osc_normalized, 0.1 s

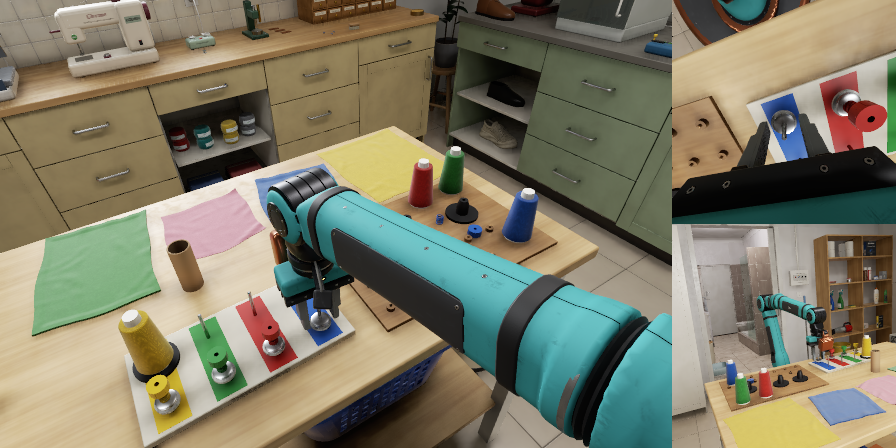R 410 -51 44, 0 0 -100, 34 94 0, 41. Camera 68 211 579, 58 -53 -63, -71 -71 -6

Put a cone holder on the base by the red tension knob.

[0.016, -0.048, 0.083, 0.000, 0.000, 0.000, 0.26]
